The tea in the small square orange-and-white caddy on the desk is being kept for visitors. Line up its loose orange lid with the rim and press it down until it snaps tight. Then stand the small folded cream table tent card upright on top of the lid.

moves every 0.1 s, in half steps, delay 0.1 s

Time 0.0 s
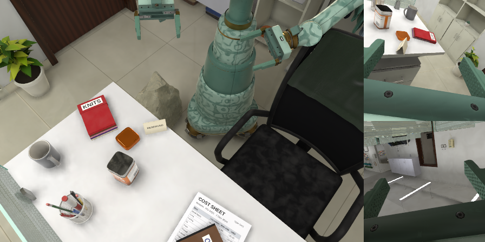C560 R479647413508519402599507510110e434602515 L552671416405518476473482595110e656625465

hold
R508500494498492507500 L500492497
R520500484494482518500 L501480494
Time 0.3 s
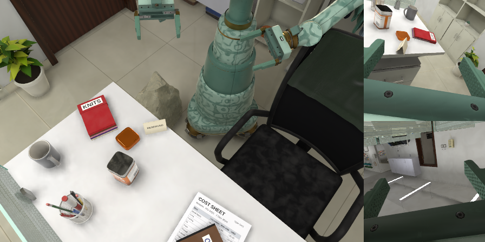C560 R480647412510518402599509512110e434602515 L552670416405518476473482595110e656625465

R531502472490470529500 L501472492
R539506466490460539500 L500468490
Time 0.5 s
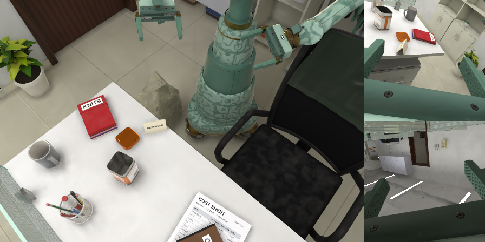C560 R483647409518516403596519521110e433603512 L552668415405518476473483595110e658624464

R539514466491456546500 L500464490
R536520468491456549500 L501462489
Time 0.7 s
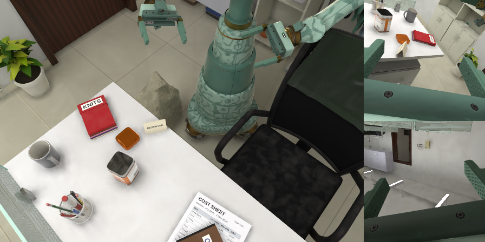C560 R488648406531517406587535535110e432603507 L552664414405518476473483595110e659622462

R530528470493458552500 L501462489
R524534473496460552500 L500460487
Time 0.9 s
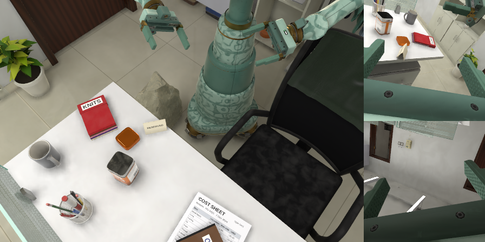C560 R491651402541521411573551546110e432603502 L552660413405518476473482595110e660620461

R515538475497462554500 L501460486
R505542475500464554500 L501460486
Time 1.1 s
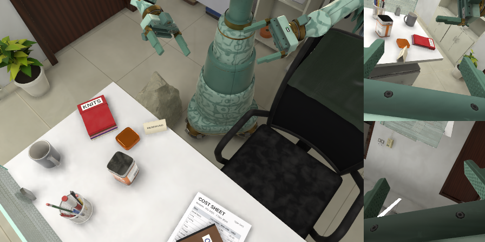C560 R493655399549528417555564554110e431603497 L552656411405518476473482595110e662618459

R496544473501466556500 L501460486
R486546473503468557500 L501460486
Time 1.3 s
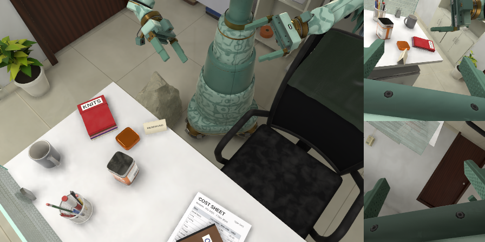C560 R493660396552539424533573560110e431603492 L552652410405518476473482595110e663615457

R476546473505472557500 L500462484
R467546472507474559500 L499462486
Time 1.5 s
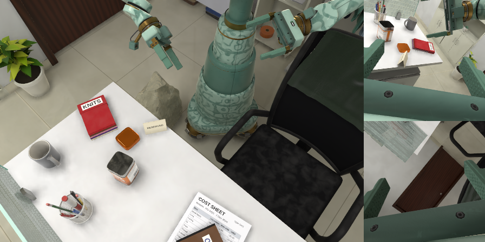C560 R491665394551550430511577563110e432604489 L552648408405518476473483595110e664612454

R456542471508476558500 L500464487
R448538470509478559500 L500466484
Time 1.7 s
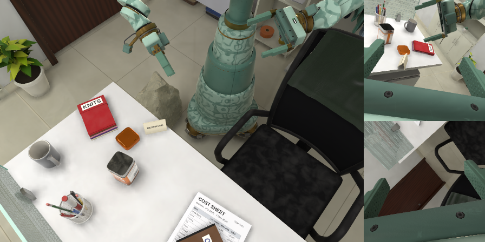C560 R486669391545562436489575565110e433605485 L552644407405518476473482595110e664610452

R440532471511482558500 L502470483
R433528472514484558500 L501472486
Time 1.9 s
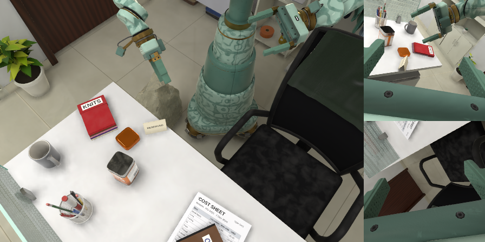C560 R480673387535573441469568566110e434606481 L552641405405518476473482595110e665608451

R425520471515486560500 L500476487
R419512473518488560500 L500478487
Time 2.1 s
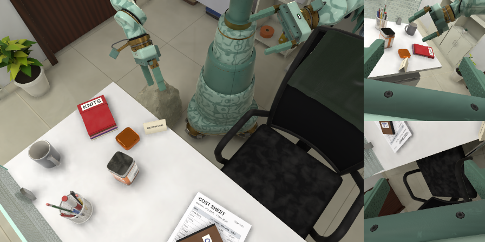C560 R473676384522582447451556567110e435606477 L552638403405518476473482595110e665606449

R413502475518490560500 L500482487
R409490476519492559500 L501484489
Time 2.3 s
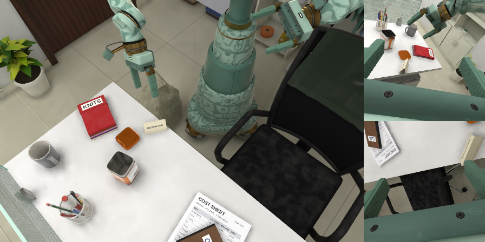C560 R463676381505588453438539568110e437605472 L552636402405518476473483595110e665604448

R414484480520496553500 L501486489
R425478484518498547500 L501490489
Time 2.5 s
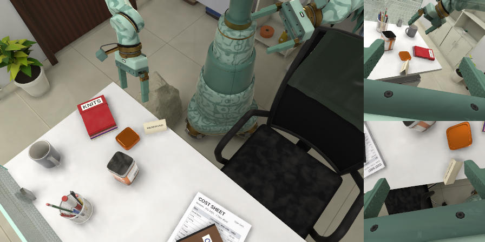C560 R454674379488591460430521569110e438605467 L552635401405518476473482595110e665603447

R443478490515500537500 L500492490
R457480494511500527500 L499494493
